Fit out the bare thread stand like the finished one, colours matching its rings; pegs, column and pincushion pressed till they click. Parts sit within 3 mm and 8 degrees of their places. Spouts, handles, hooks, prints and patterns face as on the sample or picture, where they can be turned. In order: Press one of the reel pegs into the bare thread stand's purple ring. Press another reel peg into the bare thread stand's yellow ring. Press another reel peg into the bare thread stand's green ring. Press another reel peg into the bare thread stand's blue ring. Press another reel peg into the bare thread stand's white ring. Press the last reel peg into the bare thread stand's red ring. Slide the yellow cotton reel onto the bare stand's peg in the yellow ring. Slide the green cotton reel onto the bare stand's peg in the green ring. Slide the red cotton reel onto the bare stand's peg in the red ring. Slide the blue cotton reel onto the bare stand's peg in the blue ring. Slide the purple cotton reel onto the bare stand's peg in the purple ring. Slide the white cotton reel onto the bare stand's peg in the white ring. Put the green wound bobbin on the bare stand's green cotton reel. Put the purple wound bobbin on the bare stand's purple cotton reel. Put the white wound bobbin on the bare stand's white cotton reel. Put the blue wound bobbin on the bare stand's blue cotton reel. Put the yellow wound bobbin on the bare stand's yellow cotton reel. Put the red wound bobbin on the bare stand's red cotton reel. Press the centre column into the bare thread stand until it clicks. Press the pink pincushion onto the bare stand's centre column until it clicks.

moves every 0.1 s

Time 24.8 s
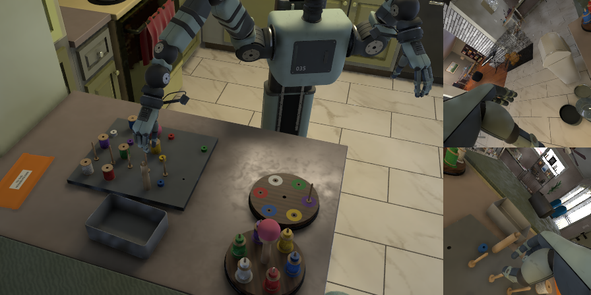C541 R449697480503600494458496409009t513524604i513554605m505537562r492534555e494609551 L627656498500600501462499593081t513510603i518411604m503411605r489410602e655600577

R483503506500502501500
R490503504
R496502503500501500500
hold
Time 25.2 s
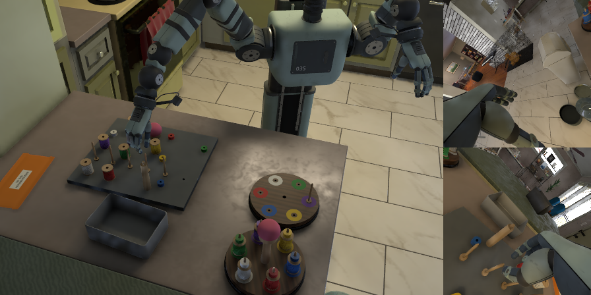C541 R445699481503600494457496410009t513524604i513554605m505537562r492534555e490611550 L627656498500600501462499593081t513510603i518411604m503411605r489410602e655600577

hold
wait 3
R502499501
R503498501
hold
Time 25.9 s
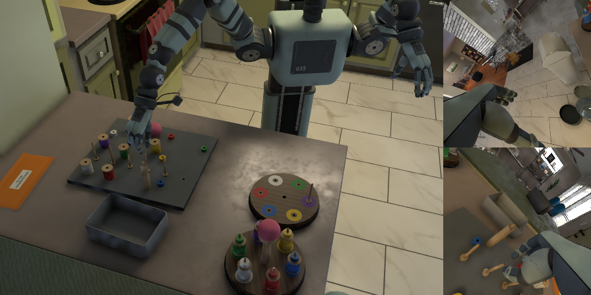C541 R445699481503600494456496410009t513524604i513554605m505537562r492534555e491611550 L627656498500600501462499593081t513510603i518411604m503411605r489410602e655600577

hold
R501499501
R501501501
R502510500499499500500
R502521500
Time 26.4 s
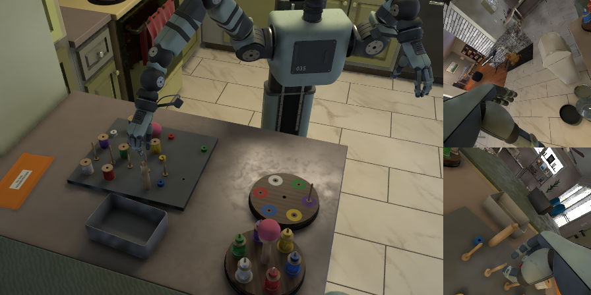C541 R446702481503600493457495410009t513524604i513554605m505537562r492534555e490612550 L628656498500600501462499593081t513510603i518411604m503411605r489410602e655600577

R501529501
R501531501
R501527501
R501521501t500502500i500499500
